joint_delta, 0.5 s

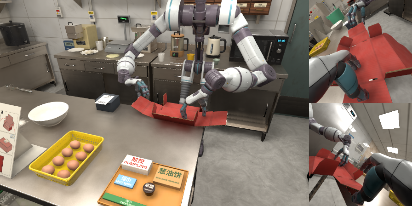R joints 11 51 -10 107 130 -34 -86, 584 -255 871, 42 57 -71, 43 57 71, 87, tips 21 4 153, 30 111 155, 6 112 154. L joints 53 34 -43 102 63 -77 -32, 634 91 829, -2 13 -99, -24 96 13, 87, tips 21 -4 153, 30 -111 154, 6 -112 154. Torso joints 505. Base. Camera 1638 207 1464, -82 -30 -49, -33 94 -2

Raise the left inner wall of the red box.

R564588434607458614639499t501500500i500499500m500499500 L506496491493492489503502t500500500i501500501m499495501 T499 B500500500
